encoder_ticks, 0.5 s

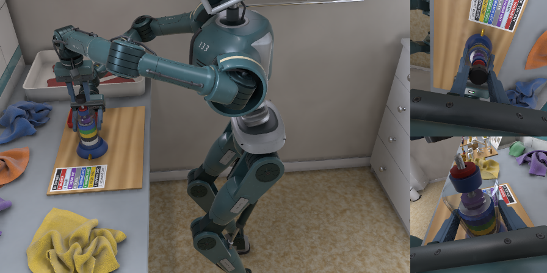R joints 74 30 -96 76 -22 40 -92, 521 28 109, 0 94 -35, 100 0 0, 70. L joints 116 9 -115 72 121 -80 145, 520 28 229, 0 0 -100, 100 1 0, 34. Torso joints 397. Base. Camera 212 1245 1003, -6 -78 -62, -100 9 -2
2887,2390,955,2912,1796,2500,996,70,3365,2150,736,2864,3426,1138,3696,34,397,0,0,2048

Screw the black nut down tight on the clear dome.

2885,2389,954,2910,1796,2500,995,63,3342,2154,728,2872,3409,1160,3700,24,397,0,0,2048
